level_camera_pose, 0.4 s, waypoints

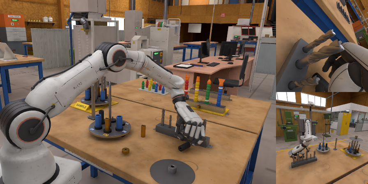R 244 514 929, -19 97 -18, 67 -1 -75, 23, tips 24 35 154, 24 97 156, 9 62 105, -14 57 94, -31 56 84. Base. Camera 539, 1 28 96, 100 -3 0
R561629482481597482567499425023t500500500i500500500m500500500r500500500l500500500 B500500500

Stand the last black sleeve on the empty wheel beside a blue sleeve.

R561634482481597482567499425023
